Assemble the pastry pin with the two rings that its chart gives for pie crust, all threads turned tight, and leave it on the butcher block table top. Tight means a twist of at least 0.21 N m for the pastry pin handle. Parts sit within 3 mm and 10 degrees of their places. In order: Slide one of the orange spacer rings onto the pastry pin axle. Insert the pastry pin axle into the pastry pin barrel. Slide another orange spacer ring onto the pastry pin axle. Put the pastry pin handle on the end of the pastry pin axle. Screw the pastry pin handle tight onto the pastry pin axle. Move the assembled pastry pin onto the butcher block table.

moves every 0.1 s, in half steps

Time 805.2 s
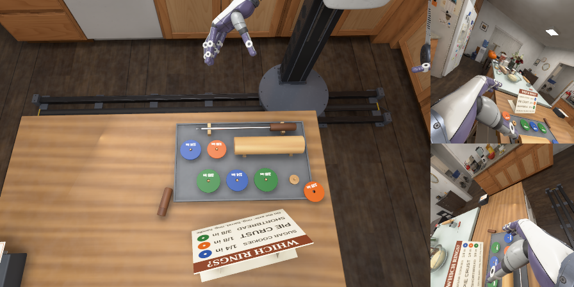C569 R512637361508542410406534508096t515488623i521606624m504606625r487607622l472604602e501601478 L640644342411533469473517595096t515512623i521394624m504394625r487393622l472396602e711702412

hold
B500497500
B500488500
B500476500
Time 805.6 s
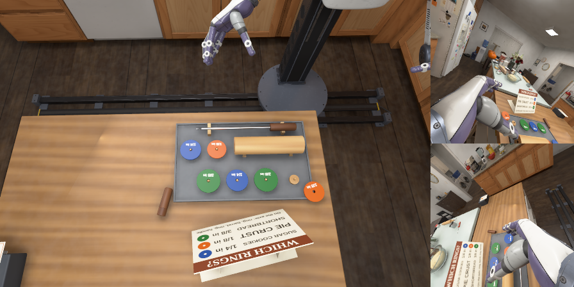C569 R510636361508542410406534508096t515488623i521606624m504606625r487607622l472604602e499601478 L638644342411533469473517595096t515512623i521394624m504394625r487393622l472396602e710702412

B500463501
B499452501
B499443501
B500437500
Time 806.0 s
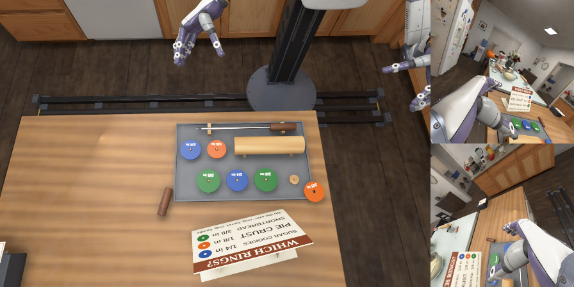C569 R489636361508542410406534508096t515488623i521606624m504606625r487607622l472604602e481601477 L617644343411533469473518595096t515512623i521394624m504394625r487393622l472396602e691702413

B500433500
B499432501
B499434501
B500437501
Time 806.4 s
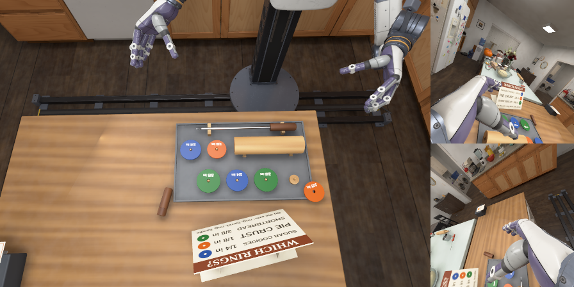C569 R460637361508542410406534508096t515488623i521606624m504606625r487607622l472604602e453601477 L589644342411533469473518595096t515512623i521394624m504394625r487393622l472396602e663702412

B500442500
B499450501
B499459501
B500471500
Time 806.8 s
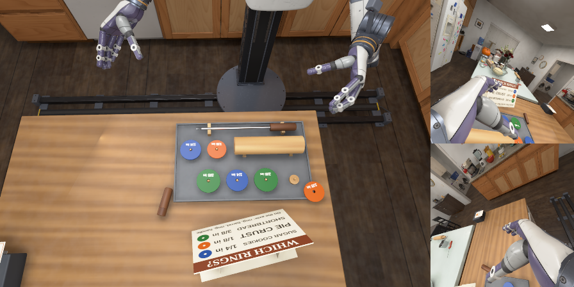C569 R440637360509542410406535507096t515488623i521606624m504606625r487607622l472604602e431601476 L569644342411533468473518595096t515512623i521394624m504394625r487393622l472396602e642702412

B500483500
hold
hold
hold
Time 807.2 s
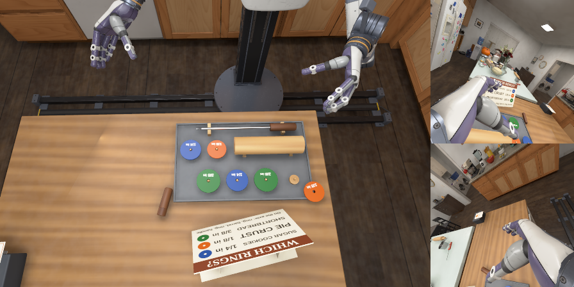C569 R439636360508542410406534507096t515488623i521606624m504606625r487607622l472604602e427601476 L567644342411533468473517595096t515512623i521394624m504394625r487393622l472396602e638702412

hold
hold
B500500500
hold
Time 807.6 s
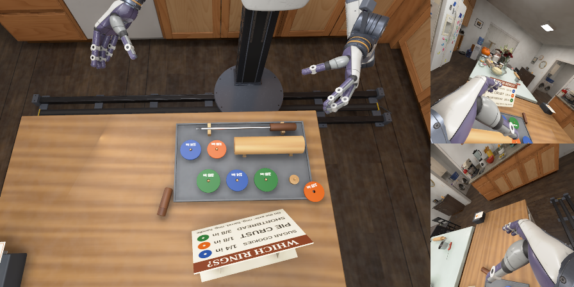C569 R438637360508542410406534507096t515488623i521606624m504606625r487607622l472604602e427601476 L567644342411533468473517595096t515512623i521394624m504394625r487393622l472396602e638702412

Li501500500m501500500r500516501l500505502
Li502500500r500543492l502529507
Lm502500500r502563465l506558492
Li502500500r503550448l507560464
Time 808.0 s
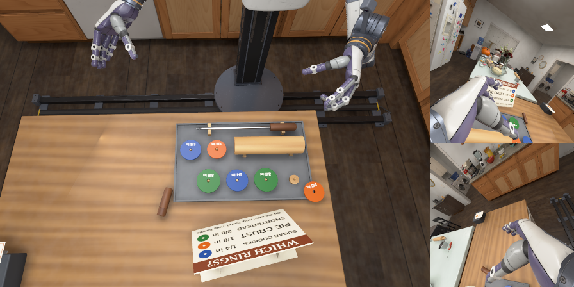C569 R439637360508542410406534507096t515488623i521606624m504606625r487607622l472604602e427601476 L567644342411533468473517595096t515512623i523395624m505394625r488449603l475440605e638702412

Lr503524456l505535455
Lr501504478l501508466
Ll500499488
Lr500500496l501500494
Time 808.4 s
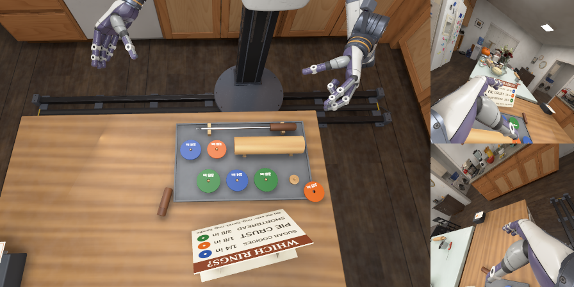C569 R439636360508542410406534507096t515488623i521606624m504606625r487607622l472604602e427601476 L567644342411533468473517595096t515512623i524395624m506394625r490460569l479461563e638702412

Ri499500500m500496500
Ri497500500m500476497r500484501l500495502 Ll500500498
Ri496500500m501449480r500456492l502471507 Ll500500499
Ri495500500m502444456r502437465l506442492
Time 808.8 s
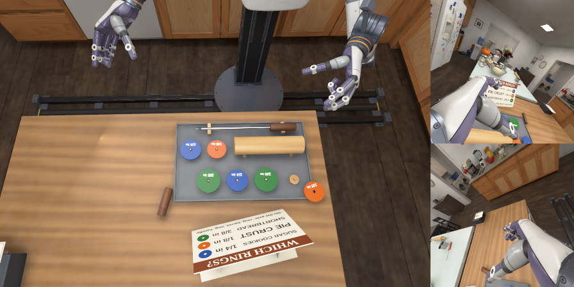C569 R439637360508542410406534507084t515488623i518605624m505568616r487577620l473587608e427601476 L567644342411533468473517595096t515512623i524395624m506394625r490460566l479461560e638702412

Rm502464456r503451448l507440464
Rm501486472r503476456l505465455
Rr501496478l501492466
Rm500499495l500501488
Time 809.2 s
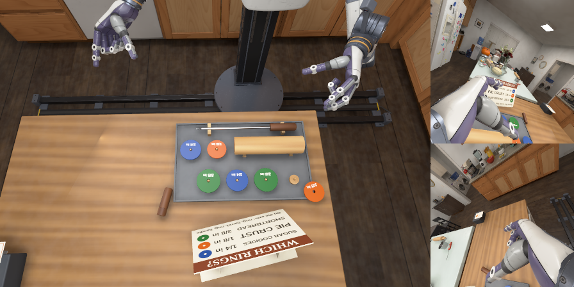C569 R439637360508542410406534507072t515488623i515605624m506544579r490540570l478539564e427601476 L567644342411533468473517595096t515512623i524395624m506394625r490460566l479461560e638702412

Rr500501496l501500494
hold
Rr500500498l500500498
R502502499499500498500r500500499l500500499
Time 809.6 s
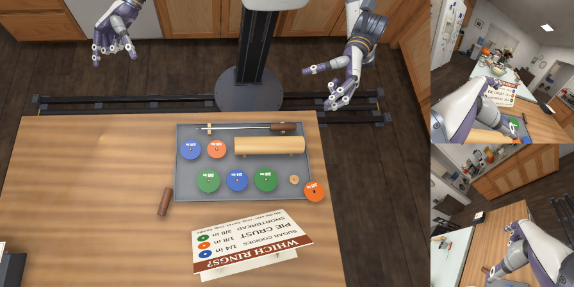C569 R439637360508542410406534507072t515488623i515605624m506544575r490540567l479539560e427601476 L567644342411533468473517595096t515512623i524395624m506394625r490460566l479461560e638702412

R506506498499498494500
R514512496501498487500
R521518493500496478500e494510496
R528524490500494470500e493514494
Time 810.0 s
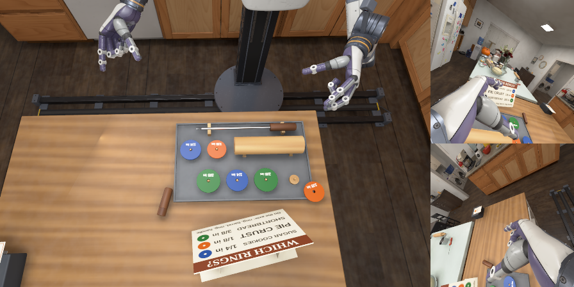C569 R442639359515541410411545505072t515488623i515605624m506544575r490540566l479539560e426603476 L567644342411533468473517595096t515512623i524395624m506394625r490460566l479461560e638702412

R537528489500494463500e491518493
R545528487499492457500e488524492
R555528485498492451500e486528488
R561524485499492442500e486532488
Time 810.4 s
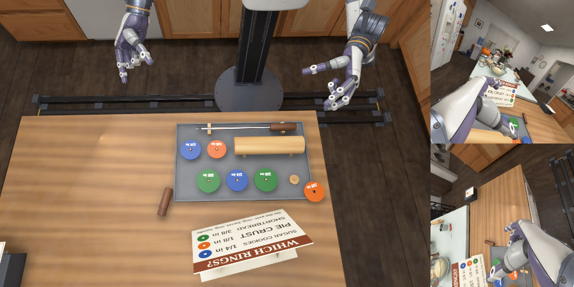C569 R452645356531532411429570501072t515488623i515605624m506544575r490540566l479539560e424607474 L567644342411533468473517595096t515512623i524395624m506394625r490460566l479461560e638702412

R569518484499492435500e486536487
R575508481497492427500e485540485
R579498481497494423500e483544481
R580488479497496416500e484544478
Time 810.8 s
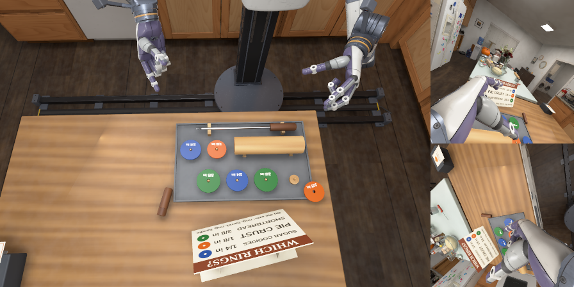C569 R468645353546510412473596497072t515488623i515605624m506544575r490540566l479539560e421615470 L567644342411533468473517595096t515512623i524395624m506394625r490460566l479461560e638702412

R578476478496496410500e487546475
R570462476499498405500e487552475
R561450474501502400500e488554472
R548442469502506399500e490556467
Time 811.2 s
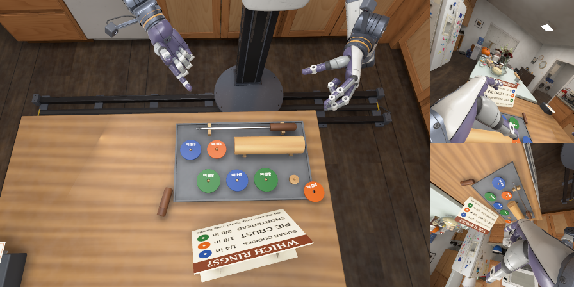C569 R481635347541479411539592496072t515488623i515605624m506544575r490540566l479539560e418625465 L567644342411533468473517595096t515512623i524395624m506394625r490460566l479461560e638702412

R533438464505508395500e491560465
R516438461509510394500
R501444456515512392500
R486458452519514392500
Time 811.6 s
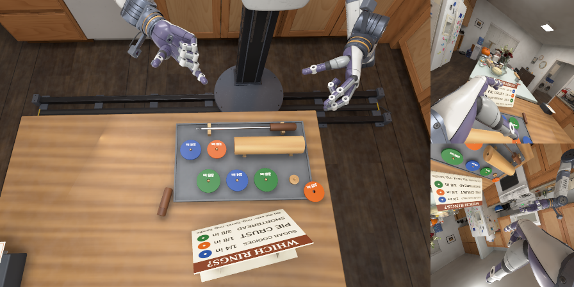C569 R483623339511466407591542495072t515488623i515605624m506544575r490540566l479539560e417637458 L567644342411533468473517595096t515512623i524395624m506394625r490460566l479461560e638702412

R475472446524518392500
R467492442530518396500
R469512442535518398500
R471534443541518402500e516556450
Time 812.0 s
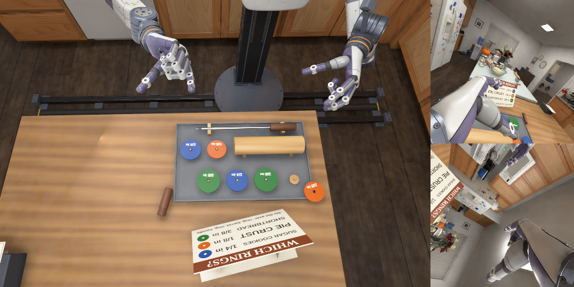C569 R475624328481491402595472484072t515488623i515605624m506544575r490540566l479539560e419647449 L567644342411533468473517595096t515512623i524395624m506394625r490460566l479461560e638702412

R481554445548516403500e519556448
R494574450553514410500e522552449
R508588457556512417500e524548450
R523596466559510425500e525542452
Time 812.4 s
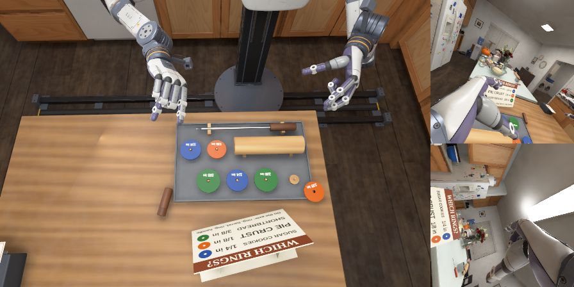C569 R474641318481540410561433458072t515488623i515605624m506544575r490540566l479539560e423658439 L567644342411533468473517595096t515512623i524395624m506394625r490460566l479461560e638702412

R533600475562510430500e526538454
R541598485565508438500e528532453
R552594495565504444500e529530455
R564588507564502451500
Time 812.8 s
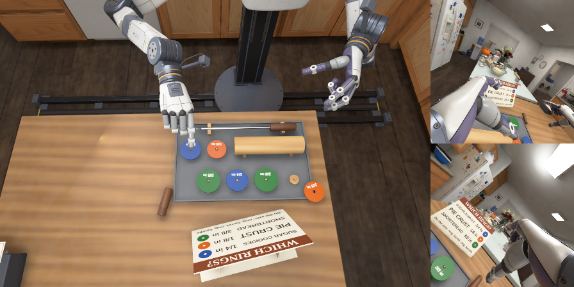C569 R484662317504578438530440426072t515488623i515605624m506544575r490540566l479539560e428665429 L567644342411533468473517595096t515512623i524395624m506394625r490460566l479461560e638702413

R559582512563500458500
R541574509558500462500e526520465
R524564505553502466500e525522472
R521556508550500470500e524522475
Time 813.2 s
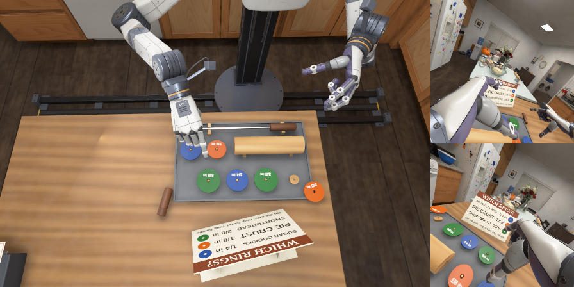C569 R493677320526592472517467407072t515488623i515605624m506544575r490540566l479539560e434669422 L567644342411533468473517595096t515512623i524395624m506394625r490460566l479461560e638702412

R523546512545498472500e523516477
R523536514537496475500e520514481
R523528514533496480500
R522522515528496484500
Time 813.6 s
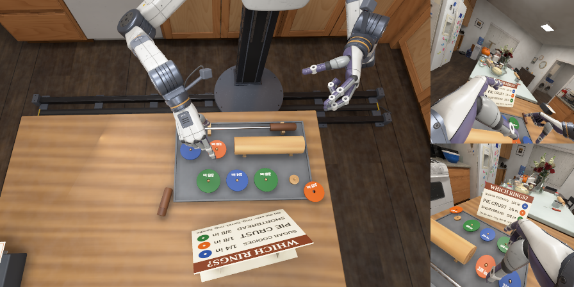C569 R499684324542591497516490402072t515488623i515605624m506544575r490540566l479539560e438672418 L567644342411533468473517595096t515512623i524395624m506394625r490460566l479461560e638702412

R519516514524496485500
R515510509517496488500
R509504507511496491500
R506502504
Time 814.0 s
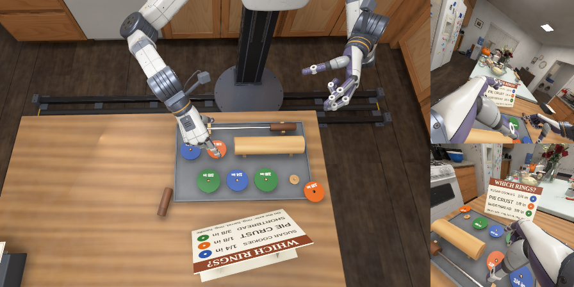C569 R502686326549587508518500402072t515488623i515605624m506544575r490540566l479539560e440673416 L567644342411533468473517595096t515512623i524395624m506394625r490460566l479461560e638702412

hold
hold
hold
R500520500t500503501i500494502 L496514502502500488500t500498501i500502501m500502500
R500542500502500499500t500510502i500490502 L492528501503500477500t500494502i500506502m500503501r500499499
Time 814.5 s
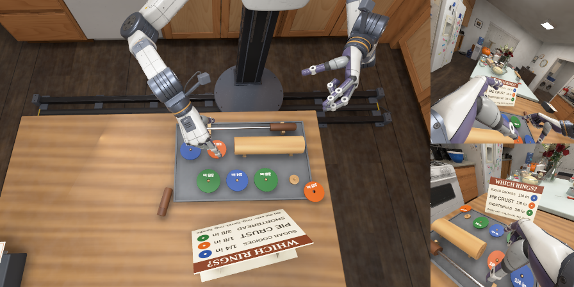C569 R502689326549587509518500402069t515489623i515603625m506544575r490540566l479539560e440674416 L567646342413537469474518595096t515511623i524395625m506395625r490460566l479461560e638702412

R498558501t500511501 L488540503504500468500t500496501i500505501m500505500
R498558501t500506500 L486548502506500463500t500493501i500505500m500505500
R500550500t500503500i500498500 L484552504507500460500
R500536500t500502500i500496500m500500499 L484550504507502460500t500495500i500503500m500505500r500500501
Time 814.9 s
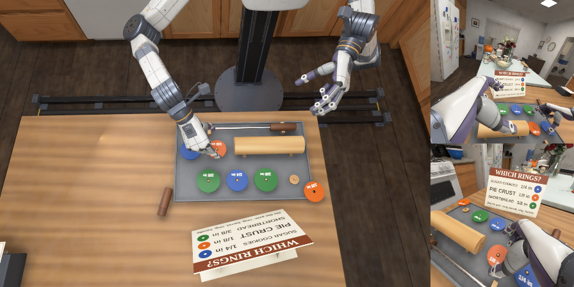C569 R502699326550586509518500402056t515498624i515595626m506544575r490540566l479539560e440678418 L564656343425559470479521595088t515504625i524402625m506400625r490459565l479461560e641698409

R500520500t500510501i500490501m500500497r500500497l500500498 L485550504504502459500t500496500i500505500m500505500
R500512500t500503500i500498500m500500499r500500499l500500499 L484550503504500459500t500496500i500505500m500510500
Rt500499500i500503500r500500501l500500501 L482550503505500461500t500496500i500504500m500505500
Ri500506499r500500502l500500501 L482552503507500460500t500491500i500504500m500509500
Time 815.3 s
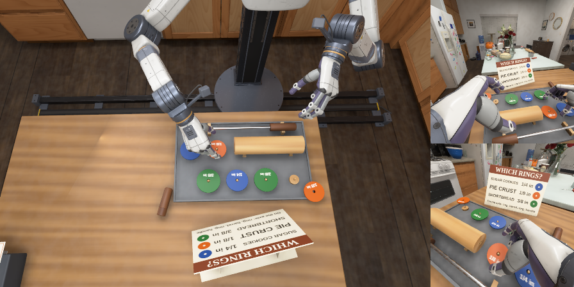C569 R502701326549586509518500402051t515502625i515592626m506544573r490540566l479539559e441679419 L562667344444579473485523596076t515499625i524407625m506408625r490460566l479461560e640694405

Rm500500501 L482552503507500460500t500495500i500505500m500505500
L482552503506502458500t500492500i500510500m500510500
L482552503505502461500t500497500i500510500m500505500
L482552503505500461500t500491500i500509500m500505500
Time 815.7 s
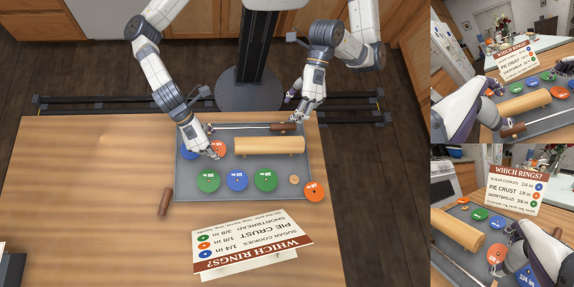C569 R502701326549586509518500402054t515500625i515594625m506544574r490540566l479539560e441679419 L559679345468592477492522597059t515491625i524418625m506417625r490460566l479461560e637691401

L480556504505500461500t500492500m500505500e475480478
L480556504505500461500t500490500i500505500m500505500
L485558504506500463500t500497500i500505500m500505500
L486558504505502470500t500497500i500505500m500505500
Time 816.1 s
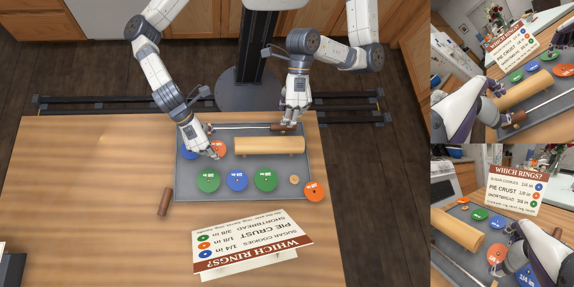C569 R502701326549586509518500402054t515500625i515594625m506544574r490540566l479539560e441679419 L556691346494598480498520598044t515483625i524424626m506423626r490460566l479461560e631688397

L492554501503500481500t500496499m500503499r500500499
L496548502502500490500t501486497i499507499m500507498r500500497l500500498
L498532501t500497499i500502499m500502499r500500499l500500499
L500518500t499502501i500499500m500500501r500500501l500500501
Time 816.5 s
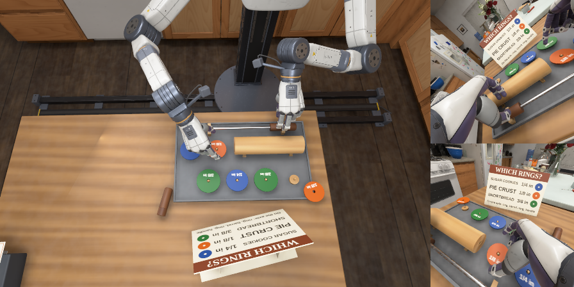C569 R502701326549586509518500402054t515500625i515594625m506544574r490540566l479539560e441679419 L556699346501598481499519598031t516475623i523429625m506428624r490460565l479461558e630689398

Ll500500501
hold
L500500500t500501500
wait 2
R500506500
R500510500
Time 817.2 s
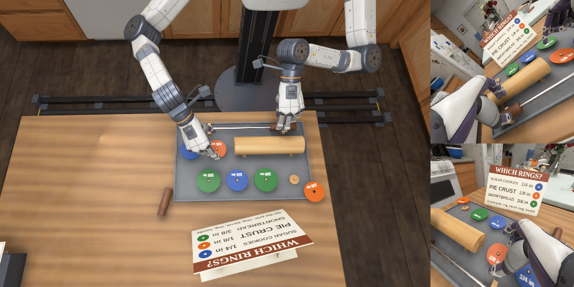C569 R502702326549586509518500402054t515500625i515594625m506544574r490540566l479539560e441679419 L556699346500598481499519598039t515480624i524426625m506426626r490460566l479461560e630690398

R500510500
hold
hold
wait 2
R500512500 L500510500
